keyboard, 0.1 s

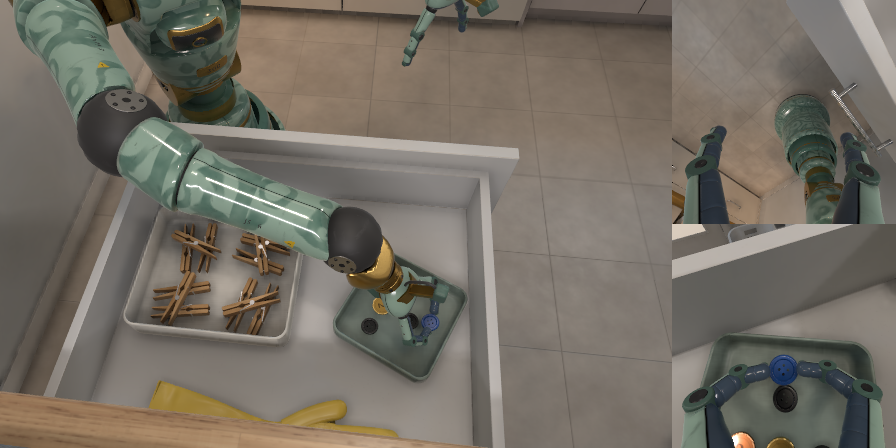R 110 562 185, 59 76 -26, -40 0 -92, 17, tips 0 -15 84, 0 13 85. L 122 419 511, 0 100 0, -78 0 -63, 83, tips 0 50 96, 0 -49 97. Camera 591, -1 87 50, 100 1 0

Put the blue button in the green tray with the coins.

R> x15
